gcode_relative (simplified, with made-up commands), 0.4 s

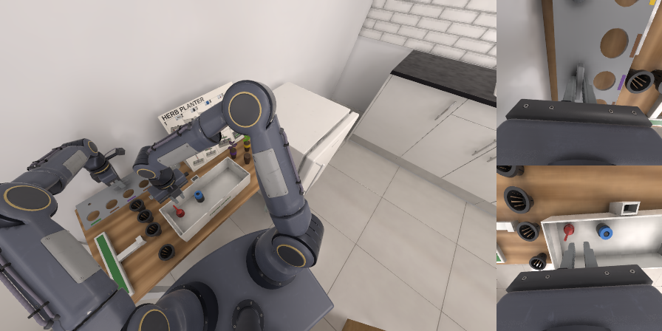R 404 55 130, 0 0 -100, 32 -95 0, 16. L 638 265 68, 0 0 -100, -97 -25 0, 12. Base. Camera 38 -35 709, 51 -30 -81, -50 -86 0

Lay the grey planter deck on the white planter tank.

T1 G91 G1 X7.6 Y-95.7 Z0.1 A0.2 B-0.1 C4.8 S56.2
T2 G91 G1 X-46.3 Y-46.5 Z54.8 A0.0 B-0.1 C0.5 S0.0
